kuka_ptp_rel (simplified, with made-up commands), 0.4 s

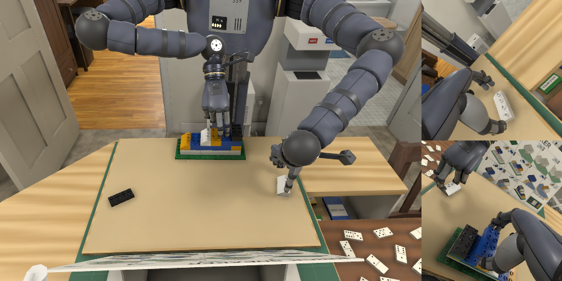R joints 84 17 -105 128 39 -84 108, 379 39 122, -4 9 -99, 98 20 -2, 57, tips 15 11 125, 23 83 125, 6 83 125, -10 43 56, -22 42 50. L joints 84 32 -109 70 116 -97 -144, 488 237 61, -1 -1 -100, 100 3 -1, 71, tips 14 -4 124, 24 -90 125, 6 -90 125, -10 -40 66, -21 -40 59. Torso joints 791. Base. Camera 1032 123 618, -75 -14 -65, -20 98 2

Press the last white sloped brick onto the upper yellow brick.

R: PTP_REL {A1 -1.46, A2 -1.12, A3 -1.18, A4 -0.62, A5 -1.89, A6 -0.30, A7 1.00}
R: GRIP(42.2)
L: PTP_REL {A1 0.11, A2 -0.13, A3 -0.31, A4 -0.05, A5 0.21, A6 0.20, A7 -0.05}
